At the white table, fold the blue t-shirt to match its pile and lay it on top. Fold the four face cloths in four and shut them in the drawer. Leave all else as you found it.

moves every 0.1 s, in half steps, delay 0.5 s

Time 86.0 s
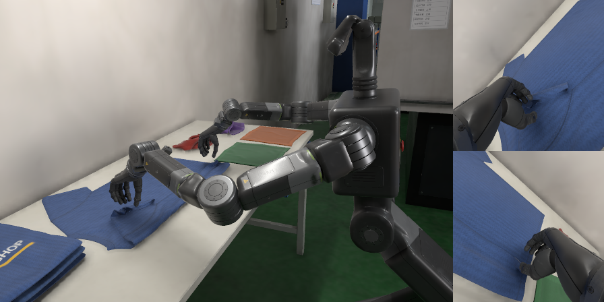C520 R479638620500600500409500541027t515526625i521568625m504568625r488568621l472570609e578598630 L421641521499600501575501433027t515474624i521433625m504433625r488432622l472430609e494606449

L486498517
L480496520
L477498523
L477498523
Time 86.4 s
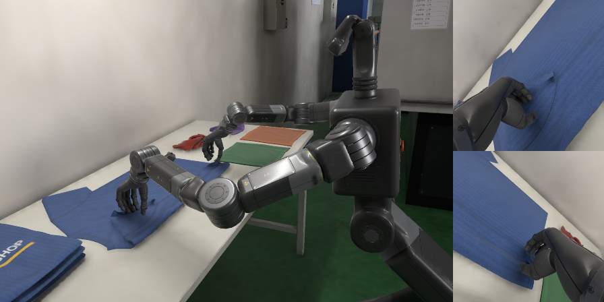C520 R483640615500600500409500541027t515526625i521568625m504568625r488568621l472570609e581600631 L424648520504600496571495430027t515474624i521433625m504433625r488432622l472430609e494607450

L477498523503500501500
L479498522
L479498522502500504500
L478498520
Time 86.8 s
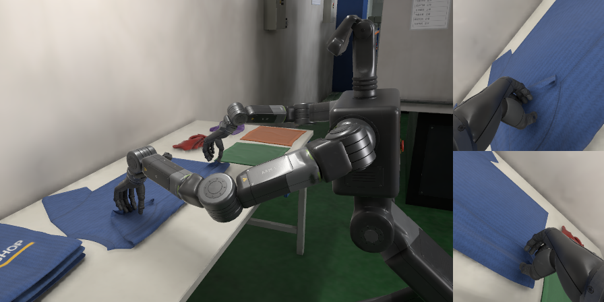C520 R483640615500600500409500541027t515526625i521568625m504568625r488568621l472570609e581600631 L421648523504600496571495430027t515474624i521433625m504433625r488432622l472430609e493606455

L477496521502500504500
L477496521503500503500
L478496520504500505500
L481490517506500508500
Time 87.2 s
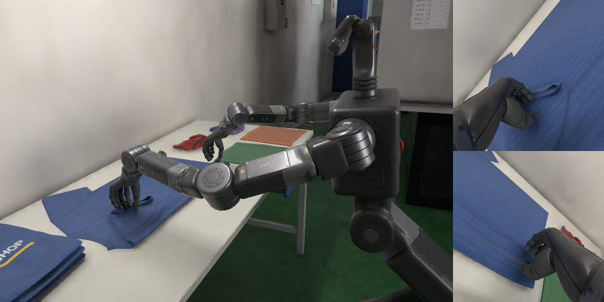C520 R483640615500600500409500541027t515526625i521568625m504568625r488568621l472570609e581600631 L416648528504600497571495430027t515474624i521433625m504433625r488432622l472430609e493603464

L489480509509498509500
L496470502508496508500
L500466496505492507500
L504466494504492505500
